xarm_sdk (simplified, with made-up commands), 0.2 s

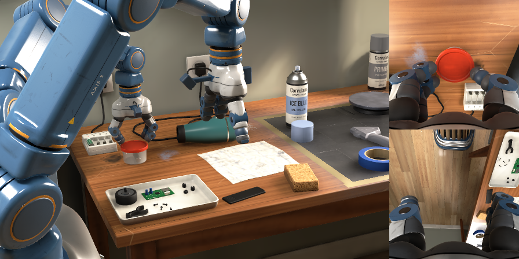R 447 20 295, 0 0 -100, 0 100 0, 115, tips 0 -72 116, 15 70 117, -15 70 117. L 402 588 77, 0 0 -100, -100 -2 0, 52, tips 0 38 116, 15 -37 117, -15 -37 118. Camera 5 -1050 712, 31 88 -35, 94 -34 -3
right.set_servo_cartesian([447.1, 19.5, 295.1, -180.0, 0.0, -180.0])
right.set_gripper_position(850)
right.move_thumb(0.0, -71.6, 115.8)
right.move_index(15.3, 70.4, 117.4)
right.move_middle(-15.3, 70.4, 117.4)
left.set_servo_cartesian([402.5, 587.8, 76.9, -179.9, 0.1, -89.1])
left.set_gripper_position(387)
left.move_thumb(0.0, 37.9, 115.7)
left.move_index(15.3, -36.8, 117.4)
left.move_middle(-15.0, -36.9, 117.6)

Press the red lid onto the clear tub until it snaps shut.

right.set_servo_cartesian([446.9, 19.5, 295.2, -180.0, 0.0, -180.0])
left.set_servo_cartesian([402.2, 588.4, 76.3, -179.9, 0.1, -89.1])
left.set_gripper_position(301)
left.move_thumb(0.0, 26.9, 112.8)
left.move_index(15.3, -27.8, 115.4)
left.move_middle(-15.0, -27.9, 115.6)
